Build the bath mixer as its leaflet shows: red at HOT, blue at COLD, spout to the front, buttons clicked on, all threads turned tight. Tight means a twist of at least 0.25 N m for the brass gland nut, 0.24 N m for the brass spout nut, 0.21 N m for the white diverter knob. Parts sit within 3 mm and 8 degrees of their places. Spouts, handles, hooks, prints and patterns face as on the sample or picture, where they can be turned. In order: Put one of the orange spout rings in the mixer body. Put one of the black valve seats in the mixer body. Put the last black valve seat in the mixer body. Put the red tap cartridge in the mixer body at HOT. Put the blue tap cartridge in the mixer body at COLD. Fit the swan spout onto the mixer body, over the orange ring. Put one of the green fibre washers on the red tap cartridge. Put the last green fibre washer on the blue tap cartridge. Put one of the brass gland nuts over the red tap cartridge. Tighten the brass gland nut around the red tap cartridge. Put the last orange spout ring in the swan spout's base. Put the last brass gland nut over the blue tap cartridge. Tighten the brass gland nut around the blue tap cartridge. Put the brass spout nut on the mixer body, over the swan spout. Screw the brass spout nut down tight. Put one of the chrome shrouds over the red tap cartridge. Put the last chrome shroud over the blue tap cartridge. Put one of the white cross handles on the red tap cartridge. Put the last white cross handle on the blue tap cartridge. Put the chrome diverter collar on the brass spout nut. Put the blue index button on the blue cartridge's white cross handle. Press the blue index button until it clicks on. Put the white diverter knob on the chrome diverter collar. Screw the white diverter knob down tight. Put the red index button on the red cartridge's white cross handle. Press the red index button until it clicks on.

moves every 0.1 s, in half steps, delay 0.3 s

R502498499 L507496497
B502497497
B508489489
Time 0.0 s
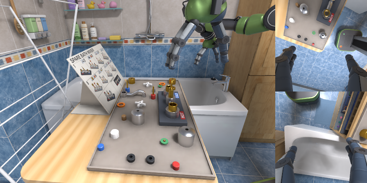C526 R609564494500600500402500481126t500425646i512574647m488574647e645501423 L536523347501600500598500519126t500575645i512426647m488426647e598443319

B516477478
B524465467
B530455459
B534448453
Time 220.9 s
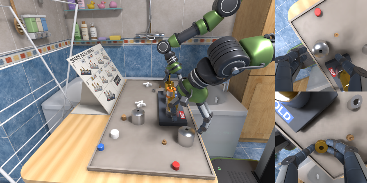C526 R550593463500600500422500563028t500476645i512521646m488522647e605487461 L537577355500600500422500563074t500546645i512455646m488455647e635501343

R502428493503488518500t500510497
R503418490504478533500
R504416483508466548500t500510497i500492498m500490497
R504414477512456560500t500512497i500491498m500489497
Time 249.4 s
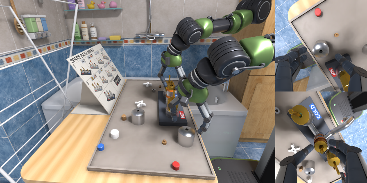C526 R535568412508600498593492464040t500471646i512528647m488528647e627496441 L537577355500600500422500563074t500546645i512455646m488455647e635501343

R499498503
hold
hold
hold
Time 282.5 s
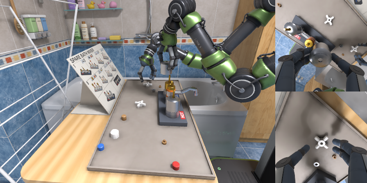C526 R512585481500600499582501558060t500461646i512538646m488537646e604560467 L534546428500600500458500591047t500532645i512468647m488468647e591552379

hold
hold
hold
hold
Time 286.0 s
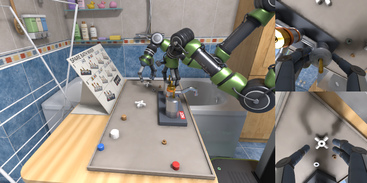C526 R512585481500600499582501558060t500461646i512538646m488537646e604560467 L538574435499600499464500593054t500536645i512464647m488465647e603562373

R501498497 L390466444
L371500438501504497500
L365528434502504499500
L371554436502504499500
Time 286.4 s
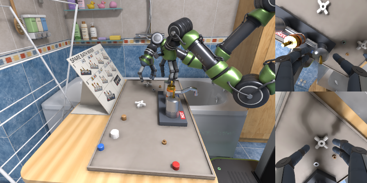C526 R512585481500600499582501558060t500461646i512538646m488537646e604560467 L530564432499600499465500594063t500540645i512460646m488461647e594557374

L383574442
L411588453501502502500
L440592467501502502500
L467580481
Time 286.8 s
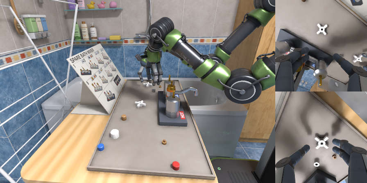C526 R512585481500600499582501558060t500461646i512538646m488537646e604560467 L510568422500600500467500594063t500541645i512460646m488461647e584551370

L486562491
L496538495
hold
L501506497
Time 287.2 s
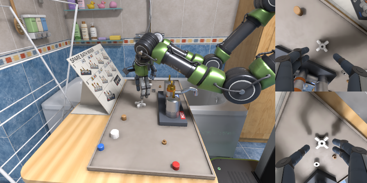C526 R512585481500600499582501558060t500461646i512538646m488537646e604560467 L500581418500600500468500595063t500541645i512460646m488461647e582551368

hold
hold
L500512500t500496500i500504500m500504500
L500524500t500495500i500505500m500505500
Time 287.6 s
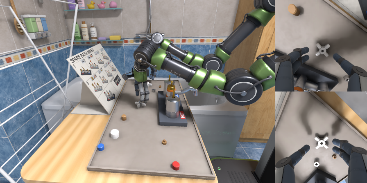C526 R512585481500600499582501558060t500461646i512538646m488537646e604560467 L500585417500600500468500595063t500541645i512460646m488461647e583552367

L501536502t500495500i500505500m500505500
L502540499t500495500i500505500m500505500
L502534499t500495500i500505500m500505500
L502526499t500495500i500505500m500505500
Lt500495500i500505500m500505500
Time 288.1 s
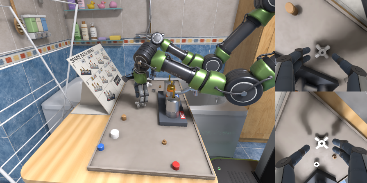C526 R512585481500600499582501558060t500461646i512538646m488537646e604560467 L500588417500600500468500595054t500536645i512465647m488465647e583552367

Lt500495500i500505500m500505500
Lt500495500i500505500m500505500
Lt500495500i500505500m500505500
Lt500496500i500505500m500505500
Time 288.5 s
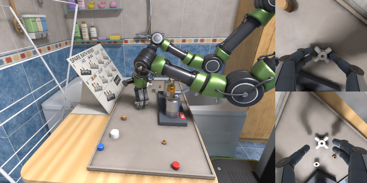C526 R512585481500600499582501558060t500461646i512538646m488537646e604560467 L500593418500600500468500595042t500530645i512471647m488471647e584553367

Lt500496500i500505500m500505500
Lt500501500i500500499m500506500
Lt500495499i500504499m500504499
Lt500485495i500511497m500510497
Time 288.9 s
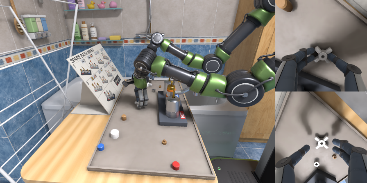C526 R512585481500600499582501558060t500461646i512538646m488537646e604560467 L500593418500600500468500595033t500525645i512475647m488476647e584553367

Lt500481493i500514496m500511496
hold
Li500514496m500513495
Lt500484495i500515496m500514495
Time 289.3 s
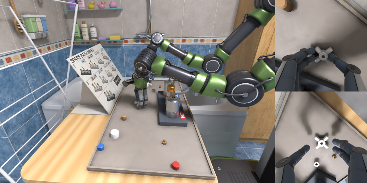C526 R512585481500600499582501558060t500461646i512538646m488537646e604560467 L500593418500600500468500595029t500524645i512476646m488479647e584553367

hold
L501494497
L505472496
L510444492500498500500
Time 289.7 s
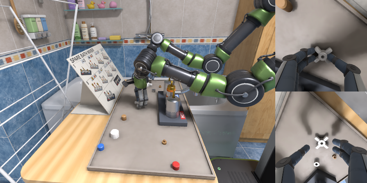C526 R512585481500600499582501558060t500461646i512538646m488537646e604560467 L500593418500600500468500595028t500523644i512476646m488478647e584553367

L524408480500494500500
L543384466500488500500
L565372447500480500500
L586372433499476498500t500482494i500516495m500515495
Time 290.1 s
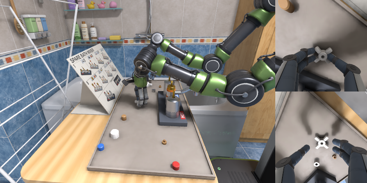C526 R512585481500600499582501558060t500461646i512538646m488537646e604560467 L500588417500600500467500595028t500523645i512477646m488479646e584553367

L602378420499472498500t500479492i500518494m500517494
L614386411500472500500t500477491i500520493m500519493
L620396405504470505500
L624408403506468510500
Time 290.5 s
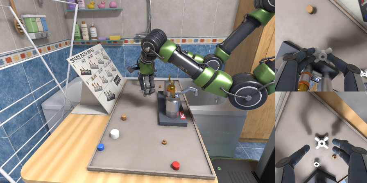C526 R512585481500600499582501558060t500461646i512538646m488537646e604560467 L509570410499600500459499591028t500523644i512477646m488479646e588556364

L609434415505470509500
L586460433501476502500
L554486458497484493500
L527500477493490488500
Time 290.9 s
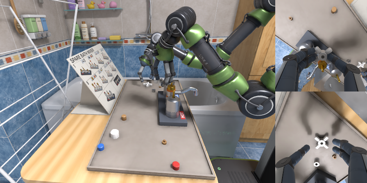C526 R512585481500600499582501558060t500461646i512538646m488537646e604560467 L526554396495600502445495583028t500522644i512477646m488479646e596563359

L512504491495496487500t500480493i500518494m500517494
Lt500485495i500514496m500513496
L504500499499500496500
hold
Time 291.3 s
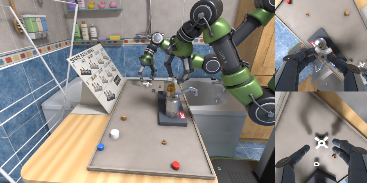C526 R512585481500600499582501558060t500461646i512538646m488537646e604560467 L535551390497600501438498578028t500522644i512477646m488479646e597564358

hold
L502498499
hold
hold
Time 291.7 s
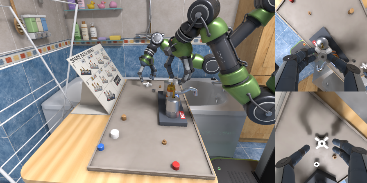C526 R512585481500600499582501558060t500461646i512538646m488537646e604560467 L535552389500600500437500578028t500523645i512477647m488479647e597563358

hold
L498506494
L493516492500498500500
L492526490
L493530492
L496530495500498500500
L499528498
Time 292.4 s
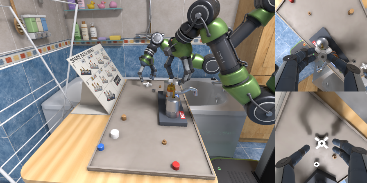C526 R512585481500600499582501558060t500461646i512538646m488537646e604560467 L534553389500600500437500578028t500523645i512477647m488479647e598564357

L501528497
L502528499
L502528499
L502526499
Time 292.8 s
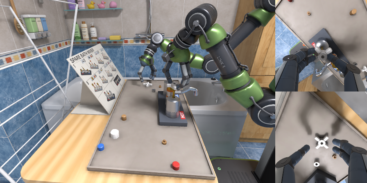C526 R512585481500600499582501558060t500461646i512538646m488537646e604560467 L533558388500600500436500577028t500523645i512477647m488479647e600565356

L502520499
Lt500483494i500517494m500516494
Lt500481493i500519494m500518494
Lt500478492i500521493m500519493
